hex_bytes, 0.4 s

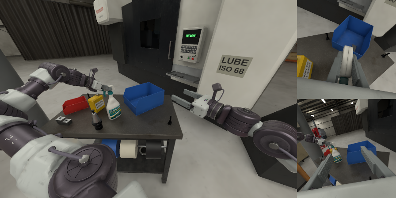R 148 223 408, -62 0 78, 78 0 62, 82. L -264 294 624, 51 57 64, 78 1 -62, 24. Camera 540, 0 52 85, 100 0 0

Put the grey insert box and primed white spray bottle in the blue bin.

7FD80280680080080036389B83E792800800800DB0
